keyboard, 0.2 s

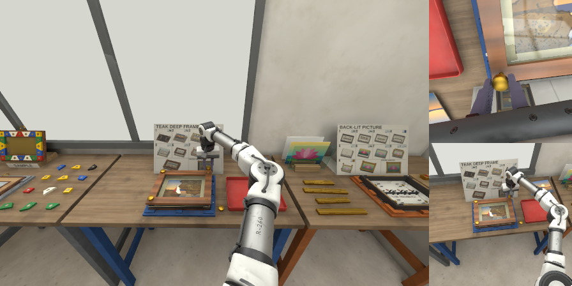R -33 522 628, 0 100 0, -100 0 -8, 26. Base. Camera 616, 0 51 86, 100 0 0

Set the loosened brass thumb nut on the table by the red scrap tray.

> d20 r8 e24 x5
